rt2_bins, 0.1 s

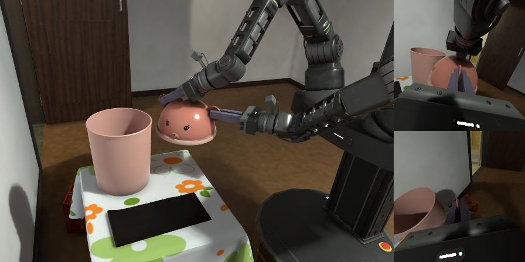R 652 -258 838, 58 -59 -56, -72 -70 0, 9. L 525 -132 827, 70 -71 -5, -72 -70 0, 9. Camera 936 642 1225, -37 -80 -47, -92 39 6

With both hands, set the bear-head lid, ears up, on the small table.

0 130 128 111 128 128 128 255 131 128 110 128 128 128 255
